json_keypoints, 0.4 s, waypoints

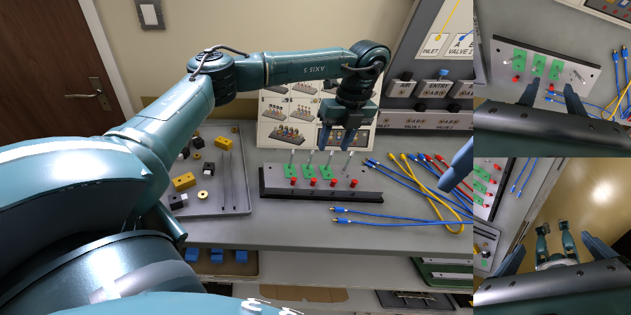R 349 -51 1206, 0 0 -100, 0 -100 0, 110. L 565 187 1043, 1 0 -100, 71 -71 0, 48. Base. Head 46 40. Camera 89 61 1355, 54 55 -64, 72 -70 0
{"right": {"points": [348.8, -51.6, 1325.7, 348.9, 13.7, 1205.9, 348.8, -116.3, 1205.5]}, "left": {"points": [564.8, 186.7, 1163.3, 589.4, 162.8, 1043.5, 541.5, 210.6, 1043.2]}, "base": [0.0, 0.0, 0.000], "head": [0.799, 0.696]}

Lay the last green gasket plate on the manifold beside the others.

{"right": {"points": [348.6, -51.3, 1325.8, 348.7, 14.0, 1205.9, 348.6, -116.0, 1205.6]}, "left": {"points": [455.8, 266.1, 1166.9, 487.9, 256.5, 1046.8, 423.3, 277.0, 1047.0]}, "head": [0.797, 0.696]}
